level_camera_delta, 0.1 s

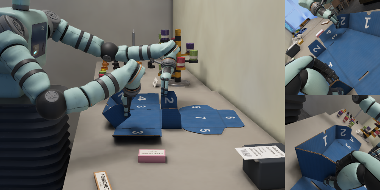R -66 405 1316, -11 99 1, 4 -1 100, 0, tips 14 36 104, 19 45 105, 8 46 105. L 84 390 1570, -10 99 0, 4 0 100, 15, tips 13 -26 105, 18 -53 105, 4 -54 105. Base. Camera 464, 0 25 97, 100 2 0

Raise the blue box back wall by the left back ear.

R514524498500500500500t504533479i497478487m497488494 L500501498500500500491t500495500i500505500m500505500 B500500500
